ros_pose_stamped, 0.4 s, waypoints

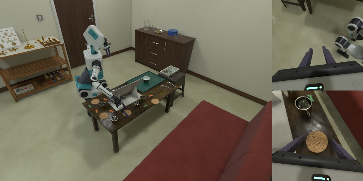R 231 -787 17, 49 -8 -87, -16 -99 0, 124. L 335 329 219, 18 -19 -97, -71 -71 0, 45. Base. Camera -177 -1978 1245, 32 74 -59, 92 -38 2
right_pose: {position: {x: 0.2309, y: -0.7868, z: 0.0170}, orientation: {x: 0.963, y: -0.076, z: 0.258, w: 0.019}}
right_gripper: {position: 0.1238}
left_pose: {position: {x: 0.3346, y: 0.3295, z: 0.2185}, orientation: {x: 0.916, y: -0.379, z: 0.122, w: 0.051}}
left_gripper: {position: 0.0447}
base: {forward: 0.0000, left: 0.0000, turn_left: 0.000}

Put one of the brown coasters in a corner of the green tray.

right_pose: {position: {x: 0.2309, y: -0.7867, z: 0.0168}, orientation: {x: 0.963, y: -0.076, z: 0.257, w: 0.019}}
right_gripper: {position: 0.0838}
left_pose: {position: {x: 0.3347, y: 0.3292, z: 0.2186}, orientation: {x: 0.916, y: -0.380, z: 0.122, w: 0.051}}
